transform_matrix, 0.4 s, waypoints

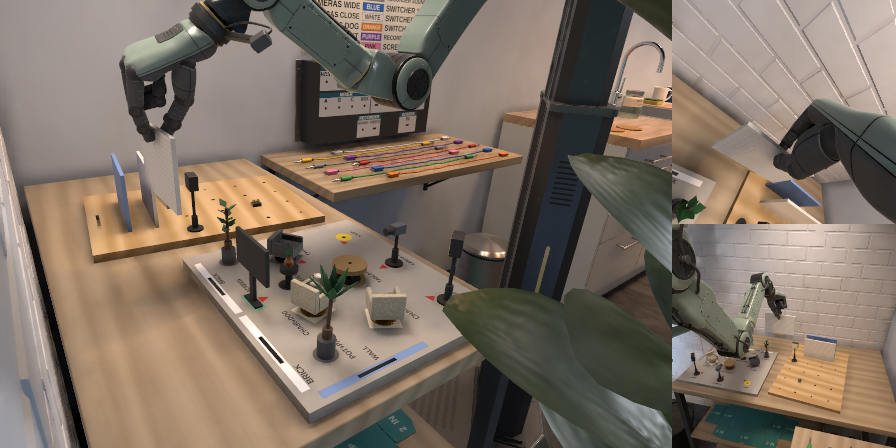R 530 548 242, 25 -10 -96, 66 74 10, 0, tips 20 45 148, 22 66 150, 8 54 75, -14 51 67. Base. Camera 60 1111 397, 27 -88 -40, -95 -32 5
matrix: -0.704 0.663 0.254 0.530 0.664 0.742 -0.097 0.548 -0.253 0.100 -0.962 0.242; gripper: 0.000; thumb: 0.020 0.045 0.148; index: 0.022 0.066 0.150; middle: 0.008 0.054 0.075; ring: -0.014 0.051 0.067
base: 0.000 0.000 0.000

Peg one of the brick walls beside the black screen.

matrix: -0.717 0.649 0.254 0.428 0.649 0.755 -0.098 0.583 -0.255 0.094 -0.962 0.197; thumb: 0.021 0.054 0.145; index: 0.024 0.057 0.146; ring: -0.013 0.051 0.067
